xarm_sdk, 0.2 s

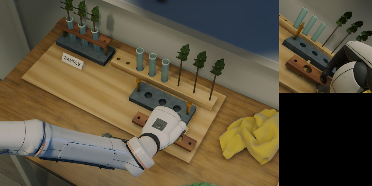R 499 -496 43, 32 -8 -95, 91 -24 32, 12, tips 22 43 176, 22 92 178, 9 62 99, -14 57 88, -30 57 79. Camera -172 -603 1194, 56 15 -81, 26 -97 0
arm.set_servo_cartesian([499.1, -496.1, 42.6, 161.1, -0.3, 75.4])
arm.set_gripper_position(78)
arm.move_thumb(21.7, 43.2, 176.2)
arm.move_index(21.6, 92.2, 177.7)
arm.move_middle(9.3, 61.7, 98.8)
arm.move_ring(-13.7, 57.1, 88.5)
arm.move_little(-29.7, 56.9, 79.5)

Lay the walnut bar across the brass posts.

arm.set_servo_cartesian([499.4, -496.0, 41.1, 161.2, -0.3, 75.4])
arm.set_gripper_position(0)
arm.move_thumb(22.3, 52.6, 173.8)
arm.move_index(22.7, 83.0, 175.1)
arm.move_middle(9.3, 61.7, 94.8)
arm.move_ring(-13.7, 58.2, 84.5)
arm.move_little(-29.7, 57.9, 76.5)
